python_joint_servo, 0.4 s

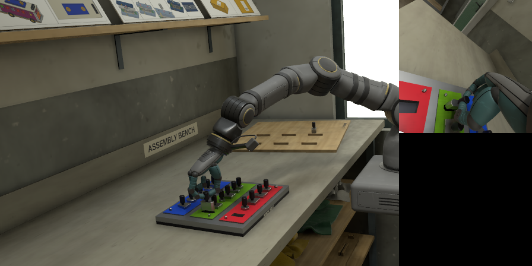R joints -24 59 56 65 -64 43 28, 422 510 56, 1 2 -100, 57 82 2, 3, tips 15 27 90, 15 48 92, 6 38 53. Torso joints 442. Base. Camera -134 1381 433, 52 -83 -21, -85 -51 -10
arm.servo_j([-0.417, 1.027, 0.985, 1.126, -1.114, 0.742, 0.481])
arm.gripper.move(0.003)
arm.move_thumb(0.015, 0.027, 0.090)
arm.move_index(0.015, 0.048, 0.092)
arm.move_middle(0.006, 0.038, 0.053)
torso.move(0.442)
base.move(0.000, 0.000, 0.000)

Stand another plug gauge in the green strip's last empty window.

arm.servo_j([-0.411, 1.024, 0.985, 1.134, -1.114, 0.738, 0.482])
arm.gripper.move(0.000)
arm.move_thumb(0.015, 0.033, 0.088)
arm.move_index(0.016, 0.042, 0.089)
